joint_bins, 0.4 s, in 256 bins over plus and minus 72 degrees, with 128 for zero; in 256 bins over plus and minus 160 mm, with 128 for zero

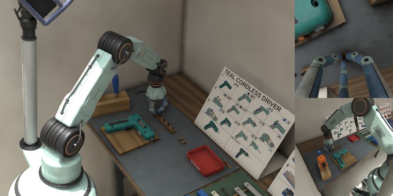R joints -22 36 91 -4 45 -12, 489 207 30, 0 1 -100, 81 59 1, 14, tips 0 -15 147, 13 7 147, -13 7 147. Torso joints 256. Base. Camera -339 -1124 1263, 41 69 -59, 86 -51 0

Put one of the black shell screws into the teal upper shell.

128 128 128 128 128 128 7 128 132 128 124 126 128 131 127 128 128 128 128 128
